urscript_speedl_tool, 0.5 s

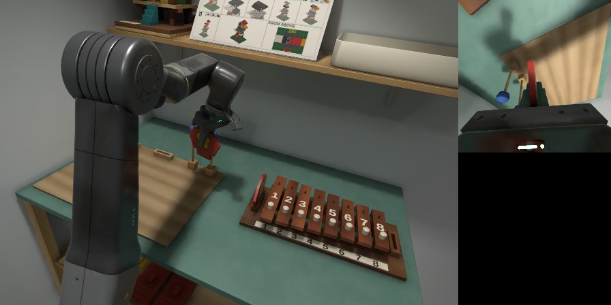R -42 418 750, -26 94 21, -68 -2 -73, 7. Base. Camera 606, 5 51 86, 100 -9 0

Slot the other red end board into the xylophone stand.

speedl(in_tool([0.199, -0.091, -0.097, 0.18, 0.05, 0.47]), a=5)
rq_move(254)
set_base([0.000, 0.000, 0.000])
